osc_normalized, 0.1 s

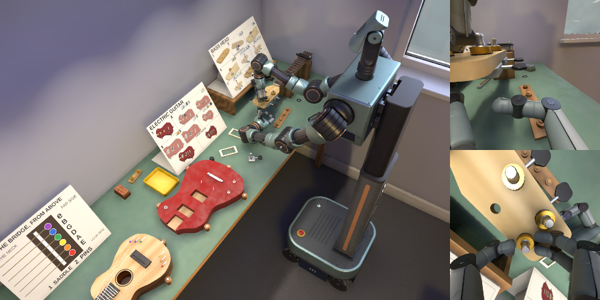R 604 -116 142, -1 0 -100, -79 61 0, 26, tips 0 -22 129, 12 21 131, -12 21 131. L 506 -114 81, -12 -99 -5, -99 12 -9, 57, tips 0 -28 106, 12 -104 128, -12 -100 131. Base. Camera -243 1240 1497, 43 -52 -74, -81 -59 -6

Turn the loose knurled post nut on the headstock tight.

[0.000, -0.003, -0.001, 0.000, 0.001, 0.009, 0.65, 0.000, 0.018, 0.000, 0.000, -0.018, 0.001, 0.000, -0.015, 0.000, 0.000, 0.000, 0.000, 0.000, 0.000, 0.000, 0.07, 0.000, 0.000, 0.000, 0.000, 0.000, 0.000, 0.000, 0.000, 0.000, 0.000, 0.000, 0.000]
